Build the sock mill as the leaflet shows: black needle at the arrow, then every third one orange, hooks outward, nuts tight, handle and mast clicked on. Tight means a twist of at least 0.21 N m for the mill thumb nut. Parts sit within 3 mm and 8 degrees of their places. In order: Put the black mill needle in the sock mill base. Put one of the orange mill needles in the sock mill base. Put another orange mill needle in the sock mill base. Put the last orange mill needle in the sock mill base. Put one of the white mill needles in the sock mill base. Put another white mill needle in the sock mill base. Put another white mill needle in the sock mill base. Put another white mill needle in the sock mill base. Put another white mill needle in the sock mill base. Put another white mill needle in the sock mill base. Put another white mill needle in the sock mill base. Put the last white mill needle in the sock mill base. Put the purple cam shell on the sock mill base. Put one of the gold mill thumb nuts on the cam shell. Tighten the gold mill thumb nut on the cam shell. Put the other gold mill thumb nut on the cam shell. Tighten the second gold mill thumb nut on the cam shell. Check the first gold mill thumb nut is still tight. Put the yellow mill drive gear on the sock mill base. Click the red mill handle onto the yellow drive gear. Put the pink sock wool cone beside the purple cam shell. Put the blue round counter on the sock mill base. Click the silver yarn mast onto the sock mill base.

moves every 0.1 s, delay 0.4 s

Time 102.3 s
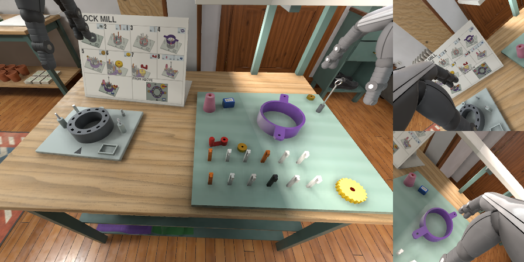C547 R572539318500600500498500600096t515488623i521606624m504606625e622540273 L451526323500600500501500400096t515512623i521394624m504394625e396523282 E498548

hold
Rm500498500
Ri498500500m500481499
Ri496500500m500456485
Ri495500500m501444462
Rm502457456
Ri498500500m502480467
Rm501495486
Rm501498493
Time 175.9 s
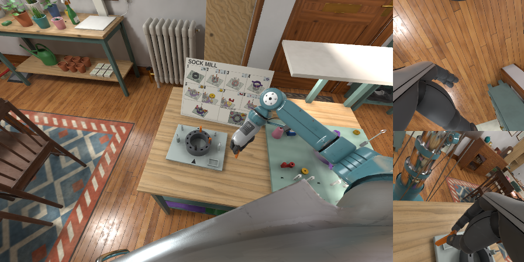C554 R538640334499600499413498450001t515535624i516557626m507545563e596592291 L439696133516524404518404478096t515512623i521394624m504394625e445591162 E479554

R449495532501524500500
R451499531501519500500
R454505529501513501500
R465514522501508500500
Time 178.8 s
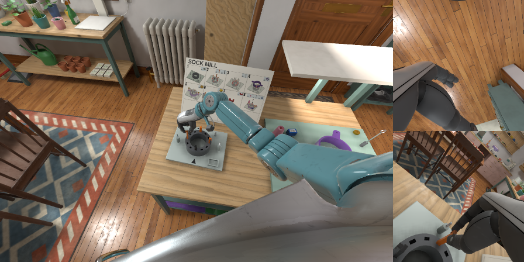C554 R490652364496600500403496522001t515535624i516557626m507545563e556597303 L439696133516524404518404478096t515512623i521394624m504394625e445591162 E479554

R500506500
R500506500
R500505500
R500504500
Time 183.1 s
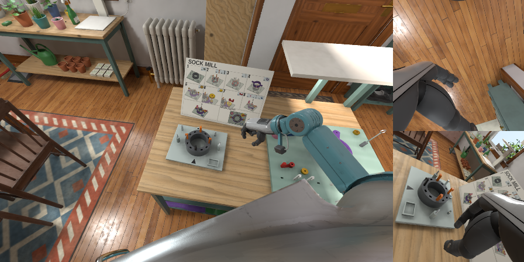C554 R554639339498600501433498575016t515525625i515569626m506543574e600599260 L437698131515524404518404479096t515512623i521394624m504394625e443593160 E479554

R558511481499520499500
R557512480499520499500
R557513480499520499500
R557515480499519499500
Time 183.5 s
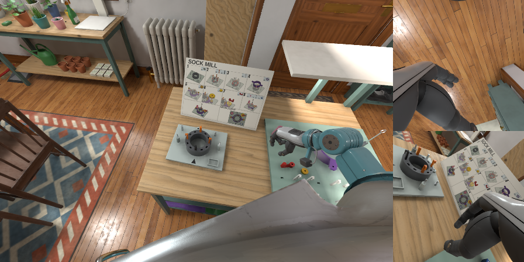C554 R581640334498600501459498591016t515525625i515569626m506543574e605593243 L439696133515524404518404478096t515512623i521394624m504394625e445591162 E479554

R556516481500518499500e494499488
R556516481500515499500e497499493
R555515481499513499500
R550513483499509499500
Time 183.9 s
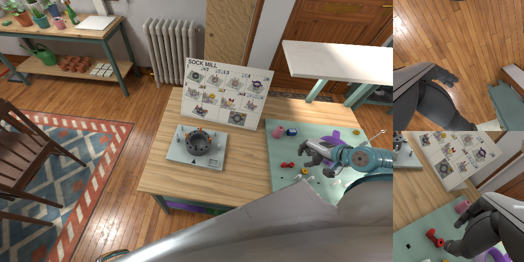C554 R606645325499600500487500599016t515525625i515569626m506543574e604590231 L439696133516524404518404478096t515512623i521394624m504394625e445591162 E479554

R543512486500506499500
R534510489500504499500
R525507492
R514503495
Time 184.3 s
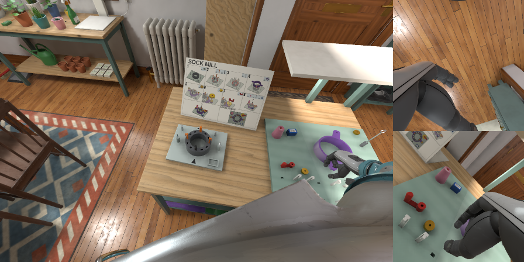C554 R630652317499600500509500600016t515525625i515569626m506543574e603589228 L439696133516524404518404478096t515512623i521394624m504394625e446591162 E479554

hold
hold
hold
R499507499500502500500
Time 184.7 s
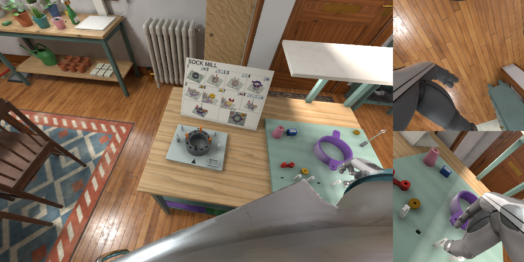C554 R643656313500600500513500599016t515525625i515569626m506543574e607587230 L439696133516524404518404479096t515512623i521394624m504394625e445591162 E479554

R499514499500504500500
R499516499
R499515500
R500513500
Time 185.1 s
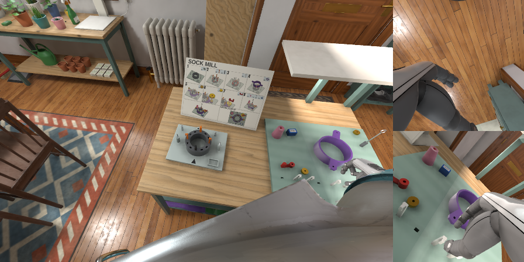C554 R643656312500600500514500599016t515525625i515569626m506543574e607586230 L439696133516524404518404478096t515512623i521394624m504394625e446591162 E479554

R500510500
R500505500
hold
hold
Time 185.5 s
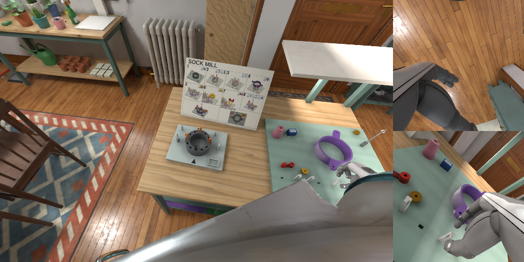C554 R643662312500600500517500599016t515525625i515569626m506543574e605589231 L439696133516524404518404478096t515512623i521394624m504394625e446591162 E479554

R500499499500498500500
R499498498501496500500
R500498499
R500499500500499500500
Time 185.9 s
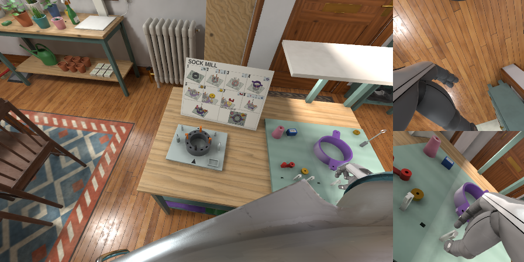C554 R643664312500600500517500599016t515525625i515569626m506543574e605590233 L439696133516524404518404478096t515512623i521394624m504394625e445591162 E479554

hold
hold
Rt500506500i500493500
hold
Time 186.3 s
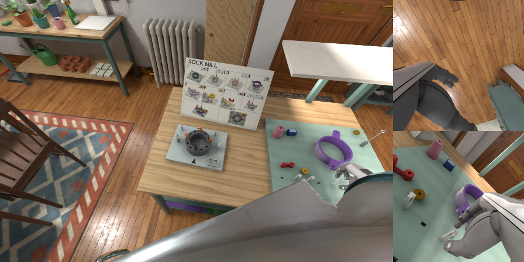C554 R643664312500600500513500599016t515525625i515569626m506543574e605589232 L439696133516524404518404478096t515512623i521394624m504394625e445591162 E479554

Ri501492500
Rt500505500i501492500
Rt500505500i501492500
Rt500505500i501492500
Rt500501499
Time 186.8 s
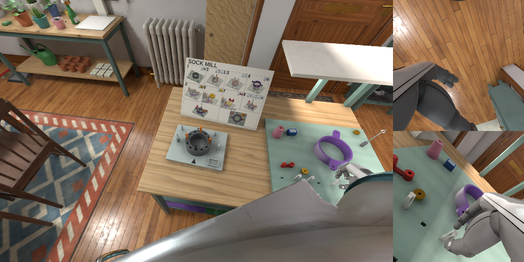C554 R643664312500600500513500599010t515529625i515564626m506544574e605589232 L439696133516524404518404478096t515512623i521394624m504394625e445591162 E479554

Rt500506498i501492497m500500499
Rt501512496i502488495m500500497
Rt502516495i502487494
Rm500500497
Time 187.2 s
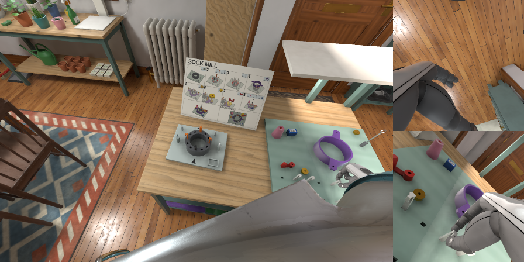C554 R643663312500600500513500599003t515533625i516557627m506544574e605589232 L439696133516524404518404478096t515512623i521394624m504394625e445591162 E479554

Ri502487495m500500497
Rm500500497
Rm500500497
hold
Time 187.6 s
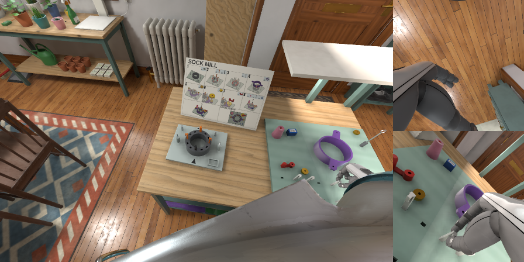C554 R643664312500600500513500599002t515533624i516555626m506544572e605589232 L439696133516524404518404479096t515512623i521394624m504394625e445591162 E479554

R500494500m500500497
R499483500
R499469500
R499456499m500500497
R496454501
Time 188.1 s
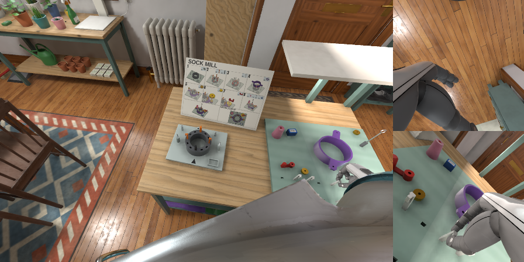C554 R643664312500600500513500599001t515533624i516556626m506544568e605589232 L439696133516524404518404478096t515512623i521394624m504394625e445591162 E479554

R490462503
R476473508500498500500m500501498
R458481513500495500500
R446486517500492500500
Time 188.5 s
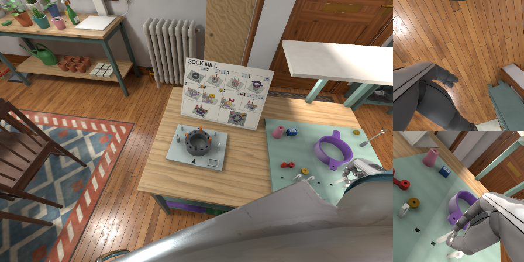C554 R643651312501600500513500599001t515534624i516556626m506544565e608585227 L439696133516524404518404479096t515512623i521394624m504394625e445591162 E479554

R442490519501490501500
R442494519501488501500
R442495519500486501500
R441496519500485501500e499512518
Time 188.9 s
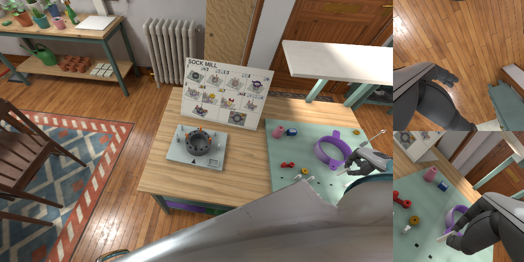C554 R632638315501600500510500600002t515534624i516556626m506545563e608582224 L439696133516524404518404479096t515512623i521394624m504394625e445591162 E479554

R441497518501484501500e498513521
R441497519501484500500
R441497519500484500500
R442497519500484501500
